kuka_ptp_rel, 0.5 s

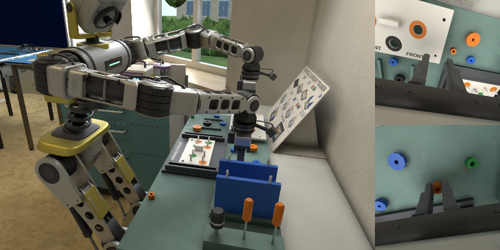R joints 85 9 -98 55 -89 80 -136, 559 -59 41, 0 0 -100, 4 -100 0, 16. L joints 106 28 -114 67 110 -80 37, 559 195 143, 0 0 -100, 3 -100 0, 30. Torso joints 370. Base. Camera 567 -849 496, -21 90 -39, 97 24 2

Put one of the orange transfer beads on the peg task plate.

R: PTP_REL {A1 5.37, A2 -0.52, A3 -0.34, A4 18.72, A5 1.89, A6 2.03, A7 18.80}
R: GRIP(0.2)
L: PTP_REL {A1 -0.09, A2 0.00, A3 -0.02, A4 -0.03, A5 -0.03, A6 0.08, A7 -0.02}
